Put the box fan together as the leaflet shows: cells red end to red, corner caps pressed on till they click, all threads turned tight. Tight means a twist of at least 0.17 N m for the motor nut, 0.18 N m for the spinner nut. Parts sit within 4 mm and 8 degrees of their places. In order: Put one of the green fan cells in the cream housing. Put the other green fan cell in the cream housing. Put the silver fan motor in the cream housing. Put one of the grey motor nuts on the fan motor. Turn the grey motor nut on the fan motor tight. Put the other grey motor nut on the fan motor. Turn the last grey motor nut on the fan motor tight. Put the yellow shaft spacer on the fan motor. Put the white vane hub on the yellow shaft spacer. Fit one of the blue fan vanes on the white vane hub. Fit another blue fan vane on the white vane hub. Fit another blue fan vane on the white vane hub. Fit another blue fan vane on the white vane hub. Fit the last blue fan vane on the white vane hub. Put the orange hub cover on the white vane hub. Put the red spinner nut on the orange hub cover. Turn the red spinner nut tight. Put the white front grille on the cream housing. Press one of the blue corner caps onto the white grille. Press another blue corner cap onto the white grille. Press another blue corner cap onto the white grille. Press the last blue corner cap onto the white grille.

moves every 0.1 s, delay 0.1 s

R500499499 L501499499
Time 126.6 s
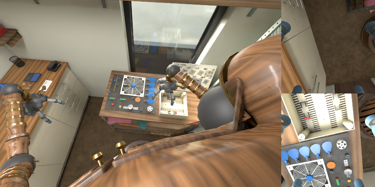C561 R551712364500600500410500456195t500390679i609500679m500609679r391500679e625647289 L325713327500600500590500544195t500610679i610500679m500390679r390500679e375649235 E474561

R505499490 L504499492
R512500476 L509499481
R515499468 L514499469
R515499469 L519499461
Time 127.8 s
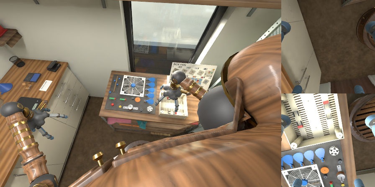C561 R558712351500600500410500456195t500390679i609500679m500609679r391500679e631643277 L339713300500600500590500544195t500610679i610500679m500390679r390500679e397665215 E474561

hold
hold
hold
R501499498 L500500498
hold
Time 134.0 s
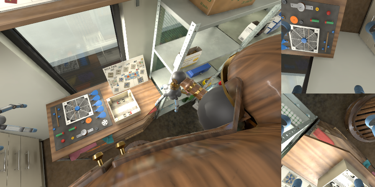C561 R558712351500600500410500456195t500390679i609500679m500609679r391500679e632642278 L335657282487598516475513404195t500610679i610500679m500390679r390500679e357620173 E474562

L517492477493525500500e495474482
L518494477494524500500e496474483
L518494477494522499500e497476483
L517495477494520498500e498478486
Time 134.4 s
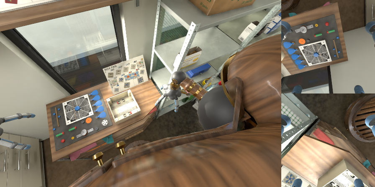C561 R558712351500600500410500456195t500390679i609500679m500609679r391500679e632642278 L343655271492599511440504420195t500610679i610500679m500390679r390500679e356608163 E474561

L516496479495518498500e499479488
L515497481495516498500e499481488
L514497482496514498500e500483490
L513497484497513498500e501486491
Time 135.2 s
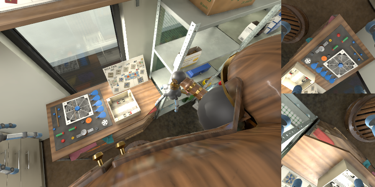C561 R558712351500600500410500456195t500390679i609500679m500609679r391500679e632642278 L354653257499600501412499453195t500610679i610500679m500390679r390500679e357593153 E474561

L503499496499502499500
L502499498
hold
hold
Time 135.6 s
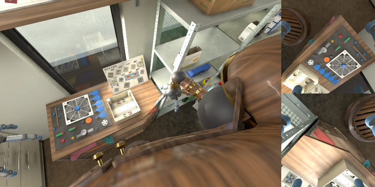C561 R558712351500600500410500456195t500390679i609500679m500609679r391500679e632642278 L355652256500600500411500455195t500610679i610500679m500390679r390500679e357592152 E474561

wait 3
L503499500
hold
hold
R501497499
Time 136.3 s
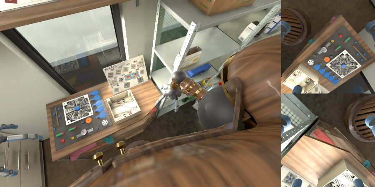C561 R558712351500600500410500456195t500390679i609500679m500609679r391500679e632642278 L355652256500600500411500455195t500610679i610500679m500390679r390500679e356592152 E474561

R502485500500498501500
R503471500500496503500
R503460500500495504500
R504452500501495504500
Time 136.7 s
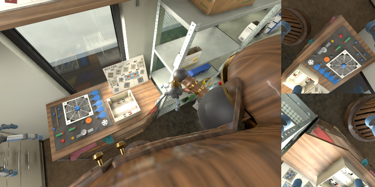C561 R558705352498600500412498453195t500390679i609500679m500609679r391500679e633641278 L355652256500600500411500455195t500610679i610500679m500390679r390500679e356592152 E474561

R503449501501494504500
R503448501500494504500
R503448501500494505500
R503449501501493505500
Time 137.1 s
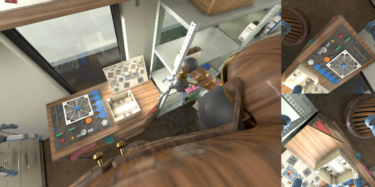C561 R559682352492600501416494445195t500390679i609500679m500609679r391500679e637636281 L355652256500600500411500455195t500610679i610500679m500390679r390500679e356592153 E474561

R504450501501493504500
R504452501500494504500
R502461501500495504500
R502472500500497503500
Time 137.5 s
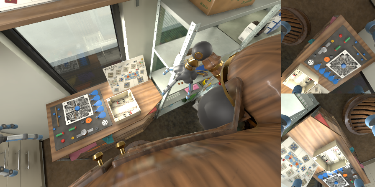C561 R560660353485599502423490437195t500390679i609500679m500609679r391500679e641629287 L355652256500600500411500455195t500610679i610500679m500390679r390500679e356592152 E474561

R501485499
hold
R501500499500499500500
hold
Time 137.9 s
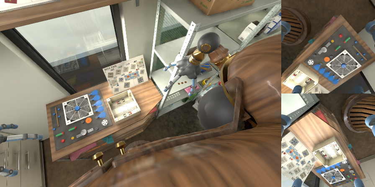C561 R560652353483599501425488435195t500390679i609500679m500609679r391500679e643627289 L355652256500600500411500455195t500610679i610500679m500390679r390500679e356592152 E474561

hold
hold
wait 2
R502500500
hold
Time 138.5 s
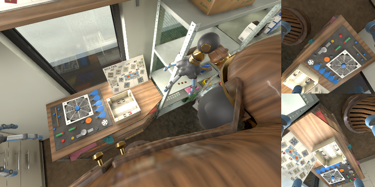C561 R560652353483599501425488434195t500390679i609500679m500609679r391500679e643627289 L355652256500600500411500455195t500610679i610500679m500390679r390500679e356592152 E474561

hold
hold
Lt500516492i496500501m500504501r504500501
Lt500518490i487500504m500513504r513500504
Lt500518489i487500504m500513504r513500504
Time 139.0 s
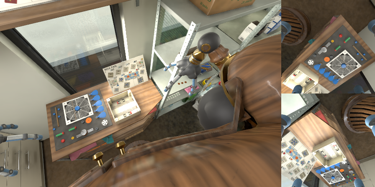C561 R560652353483599501425488435195t500390679i609500679m500609679r391500679e643626289 L355652256500600500411500455195t500619674i607500679m500393679r393500679e356592152 E474561

Lt500517488i487500504m500513504r513500504
Lt500515489i487500503m500513503r513500503
Lt500510492i487500502m500513502r513500502
Li487500502m500513502r513500502
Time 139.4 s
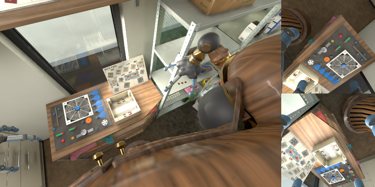C561 R560652353483599501425488435195t500390679i609500679m500609679r391500679e643626289 L355652256500600500411500455195t500641660i590500684m500410684r410500684e356592152 E474561

Lt500500499i487500501m500513501r513500501
Li487500501m500513501r513500501
Li487500500m500513500r513500500
Li487500500m500513500r513500500
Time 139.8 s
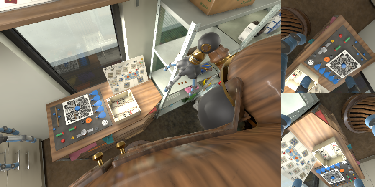C561 R560652353483599501425488435195t500390679i609500679m500609679r391500679e643626289 L355652256500600500411500455195t500642658i574500686m500426686r426500686e356592152 E474561

Li489500499m500513499r511500499
Li491500499m500513499r509500499
R501501499 L501501499i493500499m500513499r507500499
R501505499e499507500 L501505499i495500498m500513498r506500498e500505500
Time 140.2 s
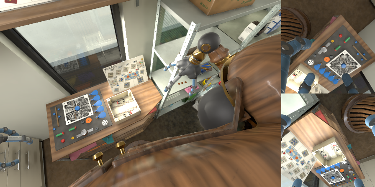C561 R560652353483599501425488435195t500390679i609500679m500609679r391500679e643626289 L355652256500600500411500455180t500642658i561500685m500442685r439500685e356592152 E474561

R501510499e499512501 L501510499i496500498m500513497e500510500
R501514499e500515501 L501513499i496500498m500513497r504500498e499514500
R501516499e500517501 L501516499i495500498m500513496r504500498e500517500
R500520499e500519500 L501520499i495500498m500512496r504500498e500520500
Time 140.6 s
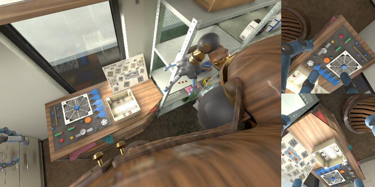C561 R560653353483599501425488435195t500390679i609500679m500609679r391500679e643626289 L355653256500600500411500455164t500642658i555500682m500458682r446500683e356591152 E474561

R500524499e499521498 L501523499i496500498m500512496r504500498e501522500
R501523499e499521498 L501522499i496500498m500512495r504500498e501521500
R501519498e500519499 L501519499i496500498m500512495r504500498e500519500
R501517498e500518500 L501518499m500511494e500519500
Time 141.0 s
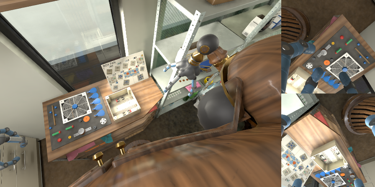C561 R560654353483599501425488435195t500390679i609500679m500609679r391500679e642627288 L355654256500600500411500455149t500642658i549500680m500474676r451500680e357592152 E474561

R501517499e500518501 L501517499m500511494e500518500
R501518500e500518501 L501517499m500511494e500518500
R501518499e500518501 L500517499m500510493e500518500
R501517499e500518501 L500517499m500510493e499518500
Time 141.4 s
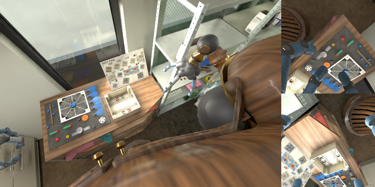C561 R560655353483599501425488435195t500390679i609500679m500609679r391500679e642627288 L355655256500600500411500455135t500642658i547500679m500487669r453500679e357592152 E474561

R501517499e500518501 L501517499m500510493e499518500
R501517499e500518501 L501517499m500509492e499518500
R501518499e500519501 L501518499m500509492e500518500
R501520499e500520500 L501520499m500509492e500520500
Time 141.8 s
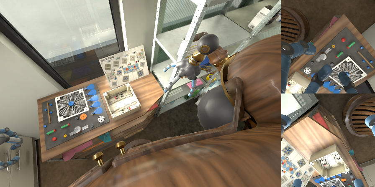C561 R560654353483599501425488435195t500390679i609500679m500609679r391500679e643626288 L355654256500600500411500455123t500642658i547500679m500499659r453500679e357592152 E474561

R501520499e500520501 L501519499m500508491e500520500
R501520499e500520501 L501519499m500508491e500520500
R501519499e500520501 L501519499m500508491e500520500
R501520499e500520500 L501520499m500507491e500521500
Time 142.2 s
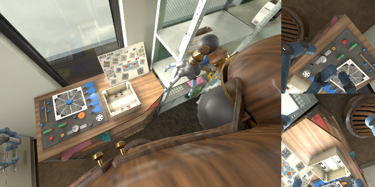C561 R560654353483599501425488435195t500390679i609500679m500609679r391500679e643626288 L355654256500600500411500455113t500642658i547500679m500509648r453500679e357591152 E474561

R500519499e500520501 L501519499m500507491e500520500
R500518499e500519502 L501518499m500506490e499519501
R501519499e500519501 L500518499m500506490e499519501
R501520499e500520500 L501520499m500506490e500520500
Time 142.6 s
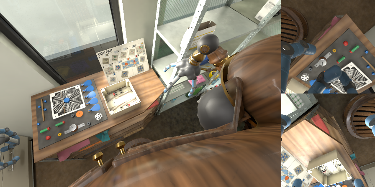C561 R560654353483599501425488435195t500390679i609500679m500609679r391500679e643626289 L355654256500600500411500455104t500642658i547500679m500518637r453500679e357592152 E474561

R501520499e500520500 L501520499m500505490e500520500
R501519499e500520501 L501519499m500505490e500520501
R501519499e500520501 L501519499m500504490e500520501
R501519499e500520501 L501519500m500503491e500520501
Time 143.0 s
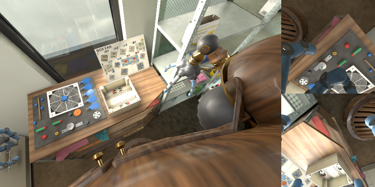C561 R560654353483599501425488435195t500390679i609500679m500609679r391500679e643626288 L355654256500600500411500455098t500642658i547500679m500524624r453500679e357592152 E474561

R501520500e500520501 L500519500m500501493e500520501
R500520500e500520501 L500519499m500500495e500520500
R500519499e500520501 L501519499m500500496e500519500
R501517499e500519501 L501518499e499519500
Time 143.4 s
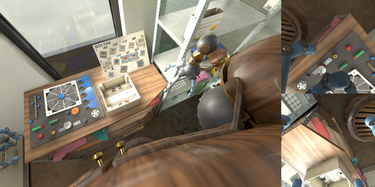C561 R560654353483599501425488435195t500390679i609500679m500609679r391500679e642626288 L355654256500600500411500455096t500642658i547500679m500526616r453500679e357592152 E474561

R501515499e501518502 L501515499e499517500
R501512499e501515504 L501511499e499514500
R501508499e501510503 L501507499e499510501
hold
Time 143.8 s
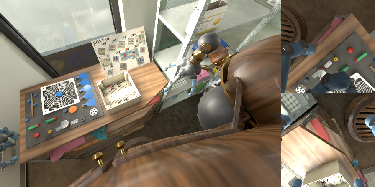C561 R560652353483599501425488435195t500390679i609500679m500609679r391500679e643626289 L355652256500600500411500455096t500642658i547500679m500526614r453500679e356591152 E474562

hold
hold
hold
hold
E512499
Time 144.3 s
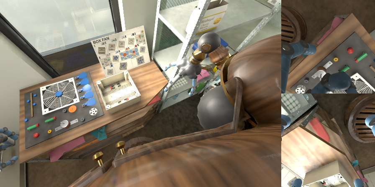C561 R560652353483599501425488435195t500390679i609500679m500609679r391500679e643627290 L355652256500600500411500455096t500642658i547500679m500526614r453500679e356592152 E474561

E538498
E570497
E594496
E599496
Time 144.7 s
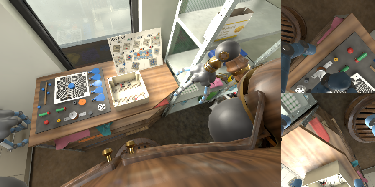C561 R582652340483599505414488450195t500390679i609500679m500609679r391500679e651627262 L362652283500600500404500473096t500642658i547500679m500526614r453500679e344592181 E485561

E584497
E553498
hold
L500500499
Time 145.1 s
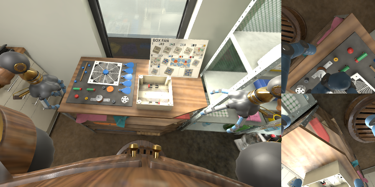C560 R614653308486599510403488481195t500390679i609500679m500609679r391500679e653627211 L387653327500600500400500506096t500642658i547500679m500526614r453500679e336592237 E505560

hold
R500500499
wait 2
L501491499e495483501
L500484501500502500500e492467505
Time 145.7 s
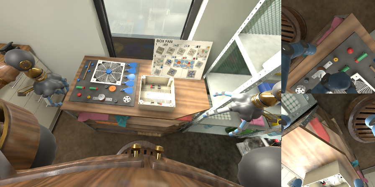C560 R615653306486599510402488483195t500390679i609500679m500609679r391500679e652627208 L389653329500600500400500508096t500642658i547500679m500526614r453500679e336592240 E506560

L498490509500510500500e494475511
L497501519500519500500
L495511529500529500500
L492518537500536500500
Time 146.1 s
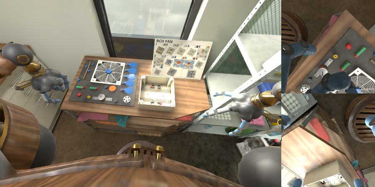C560 R615653306486599510402488483195t500390679i609500679m500609679r391500679e652627209 L388649334500600500403500524096t500642658i547500679m500526614r453500679e334582246 E506560

L492521540500540500500
L492521541501541500500e503498535
L492521542502541500500e504498534
L492522541502542500500
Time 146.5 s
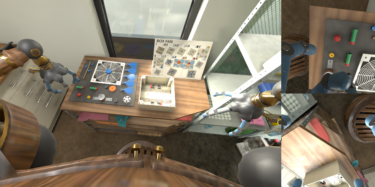C560 R615653305486599510402488483195t500390679i609500679m500609679r391500679e653627208 L385659352500600499433501575096t500642658i547500679m500526614r453500679e335582261 E506560

L493523540501541500500
L493526538501538500500
L494533530502529500500
L496539518502519501500e508515516
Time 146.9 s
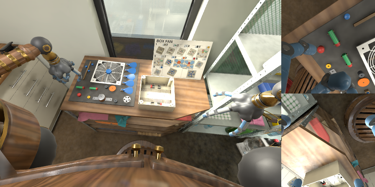C560 R615653305486599510402488483195t500390679i609500679m500609679r391500679e652627208 L381669370501600498491502600096t500642658i547500679m500526614r453500679e338583277 E506560

L498536508502509501500e506515508
L500529502502503500500
L500516499
L500505498
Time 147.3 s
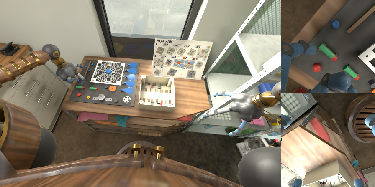C560 R615653305486599510402488483195t500390679i609500679m500609679r391500679e652627207 L380685376501600499509501600096t500642658i547500679m500526614r453500679e341590282 E506560

hold
hold
L501509498
L502519498500499501500
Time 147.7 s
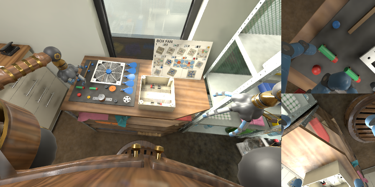C560 R615653305486599510402488483195t500390679i609500679m500609679r391500679e652627208 L380687376501600500509500600096t500642658i547500679m500526614r453500679e341591282 E506560

L502520498
L501516499
L500512499501500500500
L500508499
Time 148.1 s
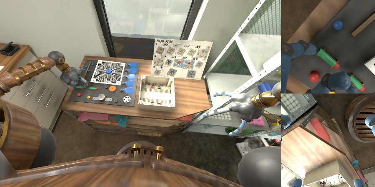C560 R615653305486599510402488483195t500390679i609500679m500609679r391500679e652627208 L380695375500600500508500600096t500642658i547500679m500526614r453500679e343596282 E506560

L501504499
L501501499
hold
hold
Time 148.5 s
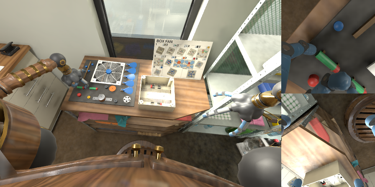C560 R615653305486599510402488483195t500390679i609500679m500609679r391500679e652627208 L380698375500600500508500600096t500642658i547500679m500526614r453500679e343598282 E506560

Li495500501r505500501
hold
Li495500501r505500501
Li493500500r507500500
Li493500499r507500499
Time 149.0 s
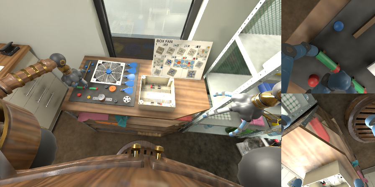C560 R615653305486599510402488483195t500390679i609500679m500609679r391500679e652627208 L380698375500600500508500600096t500642658i542500680m500526614r458500680e343598282 E506560

Li492500499r508500499
Li492500499r508500499
Lr509500498
Li490500497r511500497
Li488500496r512500496
hold
Lr512500496
L500498499
L500490499
L501480499
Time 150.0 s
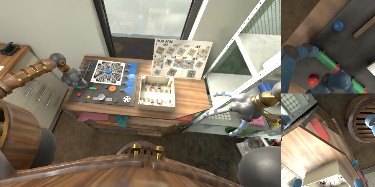C560 R615653305486599510402488483195t500390679i609500679m500609679r391500679e652627208 L380697375500600500508500600096t500642658i540500681m500526614r460500681e343597282 E506560

L503466498e495482501
L509458497e494476502
L530467492499500500500
L552481487498500500500
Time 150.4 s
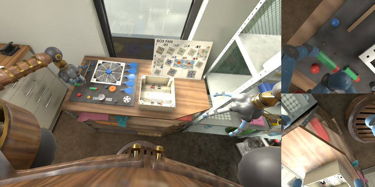C560 R615653305486599510402488483195t500390679i609500679m500609679r391500679e652627208 L383684375500600501508499600096t500642658i540500681m500526614r460500681e341590282 E506560

L563490485
L565494485498500500500
L565495484e516506532
L565495483498501500500
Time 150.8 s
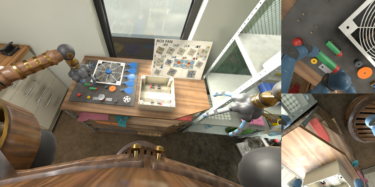C560 R615653305486599510402488483195t500390679i609500679m500609679r391500679e652627208 L408678369499600499508501600096t500642658i540500681m500526614r460500681e344591290 E506560

L564495483498501500500
L565496484498500499500
L564496484498500499500
L564495484498500499500
